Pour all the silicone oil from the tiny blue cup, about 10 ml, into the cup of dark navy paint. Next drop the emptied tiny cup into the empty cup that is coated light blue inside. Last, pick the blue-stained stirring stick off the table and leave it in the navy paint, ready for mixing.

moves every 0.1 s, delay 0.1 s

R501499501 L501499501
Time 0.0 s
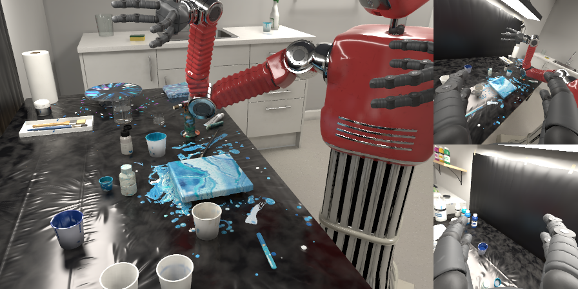C526 R452529476432508427429469563126t518426647i518574647m482574647r482426647e487600548 L575540408417517554549475583126t518574647i518426647m482426647r482574647e665599392

R500501500500501499500t500504500i500496500m500496500r500504500
R498504499500502497500t500507500i500493500m500493500r500507500
R496509498501504493500t500510500i500490500m500490500r500510500 L500498501
R493515497502507489500t500510500i500490500m500490500r500510500
R490523494503509484500t500509500i500490500m500490500r500510500
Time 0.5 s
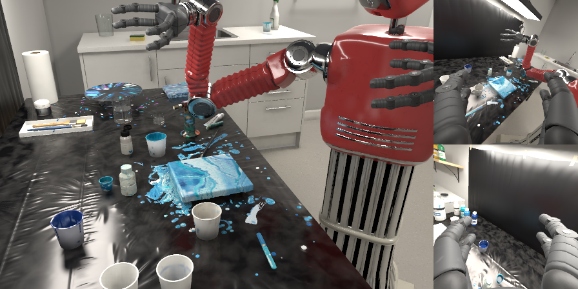C526 R450532475430513430429473565114t518435647i518565647m482565647r482435647e486600548 L575540408417517554549475583126t518574647i518426647m482426647r482574647e665599393

R487532491503512480500t500507500i500489500m500489500r500511500
R485536490504514477500t500505500i500489500m500489500r500511500
R483539490504515475500t500505500i500489500m500489500r500511500
R482540491504515475500t500506500i500489500m500489500r500511500e492479500
R482542492504515476500t500507500i500489500m500489500r500511500e493473510
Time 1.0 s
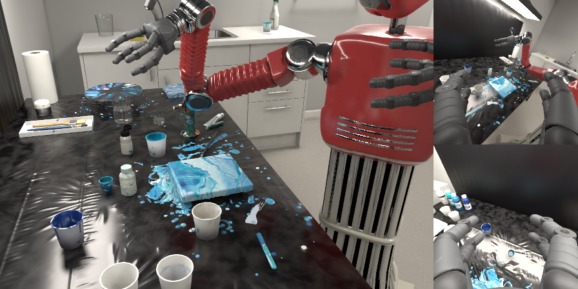C526 R443551471427545448440494580088t518446647i518549647m482549647r482451647e483593547 L575540408417517554549475583126t518574647i518426647m482426647r482574647e665599392

R481544495504516479500t500508500i500489500m500489500r500511500e495478509
R479548497503517481500t500509500i500490500m500490500r500510500e498494496
R477553498503517484500t500509500i500495500m500495500r500505500e501511488
R476556500503518487500t500509500i500496500m500496500r500504500e502516487 L500499500
R476556504503518490500t500504500e504518491
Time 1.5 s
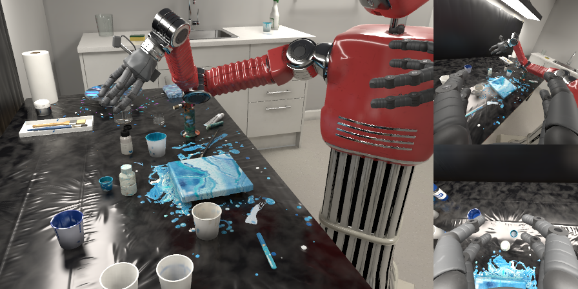C526 R432577469436571473465505594062t518458647i518536647m482536647r482464647e481587547 L575540408417517554549475583126t518574647i518426647m482426647r482574647e665599393

R475557505503518492500t500505500e505518490
R476557505503518493500t500503499i500495499m500495499r500505499e505518488
R480555504503516494500t500512498i500483496m500483496r500517496e505517487
R485550503503513494500t500502500i500501500m500501500r500499500e506520485
R488545503502511494500i500505501m500505501r500495501e507519484
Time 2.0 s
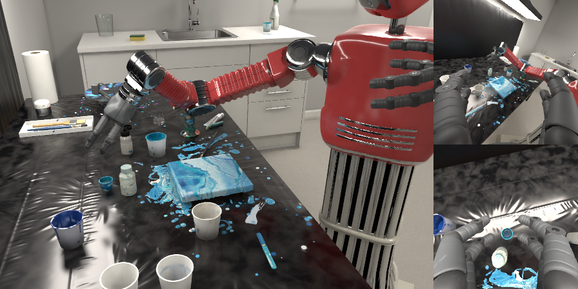C526 R420606471442581496496502600041t518469646i518526645m482526645r482474645e484596541 L575540408417517554549475583126t518574647i518426647m482426647r482574647e665599392

R493536502501509495500e506515488
R496527502500506496500i500504500m500504500r500496500
R499518501500503497500
R500510501
R501504500500501500500
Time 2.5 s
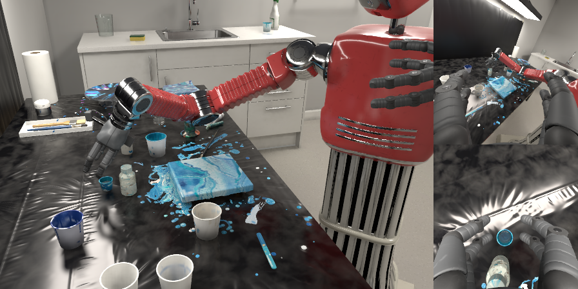C526 R417622472449586504508500600052t518466647i518534646m482534646r482466646e486602536 L575540408417517554549475583126t518574647i518426647m482426647r482574647e665599392

hold
hold
R500498501
hold
hold
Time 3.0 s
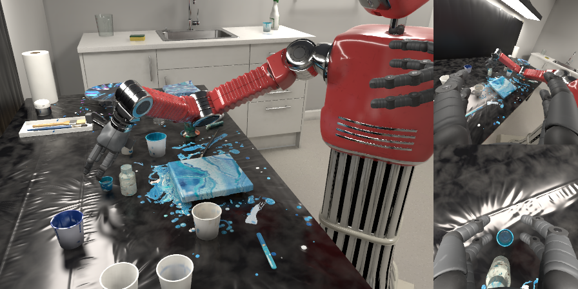C526 R417623472448586504508500600052t518466647i518534646m482534646r482466646e487603536 L575540408418517554549475583126t518574647i518426647m482426647r482574647e665599392

R500497502
hold
hold
hold
R502506498
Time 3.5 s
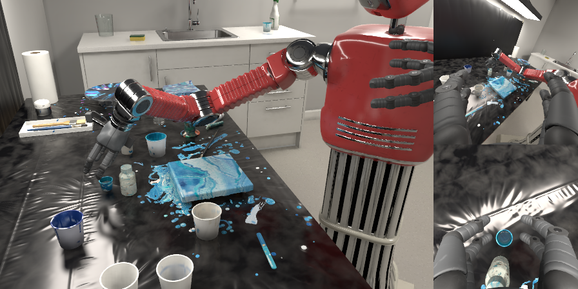C526 R417623473448586504508500600052t518466647i518534646m482534646r482466646e486603536 L575540408418517554549475583126t518574647i518426647m482426647r482574647e665599392

R503513497500500499500
R503519496
R502519497
R502516499
R501510500
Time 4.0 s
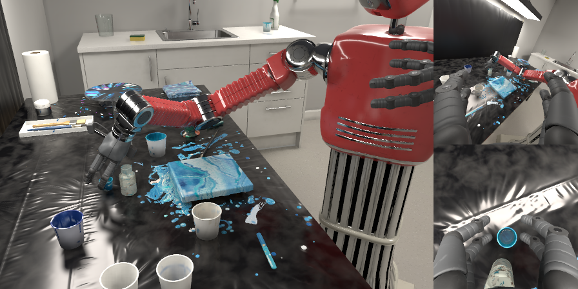C526 R418631471449586504508500600052t518466647i518534646m482534646r482466646e488606535 L575540408418517554549475583126t518574647i518426647m482426647r482574647e665599392

R500503501
hold
hold
hold
Rt500504500i500497500m500497500r500503500
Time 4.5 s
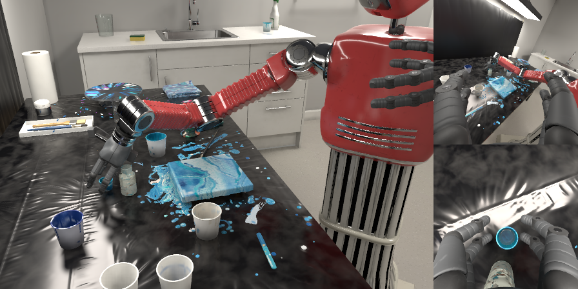C526 R418633471449586504508500600052t518466647i518534646m482534646r482466646e489607535 L575540408418517554549475583126t518574647i518426647m482426647r482574647e665599392

R500497500t500507500i500493500m500493500r500507500
Rt500510500i500490500m500490500r500510500
R501497501t500511500i500488500m500488500r500512500
R501497501t500512500i500488500m500488500r500512500
R500496501t500502500i500498500m500498500r500502500
